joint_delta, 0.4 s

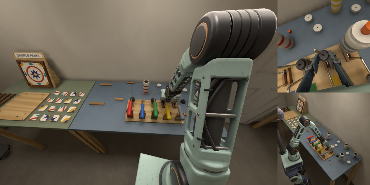R joints -12 27 -7 127 -13 -3 18, 540 44 72, 48 2 -88, 3 -100 0, 35. Torso joints 397. Base. Camera -1 152 675, 68 14 -71, 21 -98 0

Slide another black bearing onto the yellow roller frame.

R499499499501501498499522 B500500500
